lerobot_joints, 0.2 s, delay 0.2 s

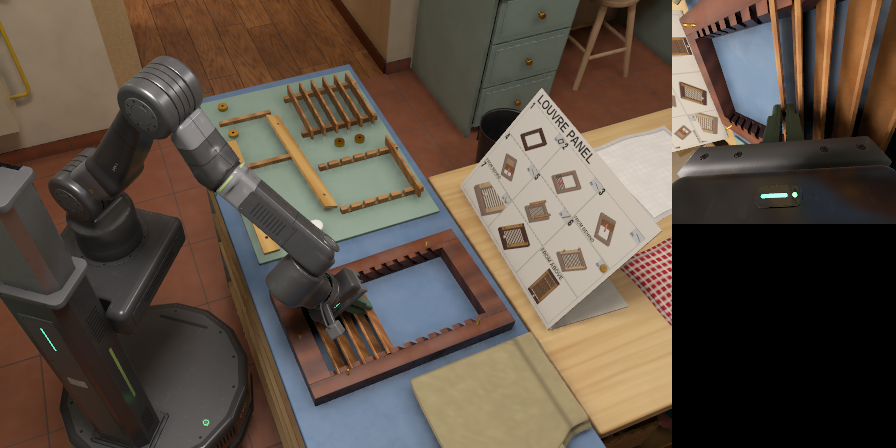R joints 102 46 76 49 41 6, -7 -619 917, 40 -50 -77, -47 60 -64, 5. Torso joints 451. Base. Camera -695 -747 2001, 62 17 -76, 27 -96 0
{"j1.pos": 102.4, "j2.pos": 46.1, "j3.pos": 76.3, "j4.pos": 49.3, "j5.pos": 40.9, "j6.pos": 5.9, "grip.pos": 4, "t1.pos": 451.5, "forward.pos": 0.0, "left.pos": 0.0, "turn_left.pos": 0.0}

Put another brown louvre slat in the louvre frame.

{"j1.pos": 102.1, "j2.pos": 46.8, "j3.pos": 75.8, "j4.pos": 49.4, "j5.pos": 40.7, "j6.pos": 6.0, "grip.pos": 18, "t1.pos": 451.5, "forward.pos": 0.1, "left.pos": 0.0, "turn_left.pos": 0.0}
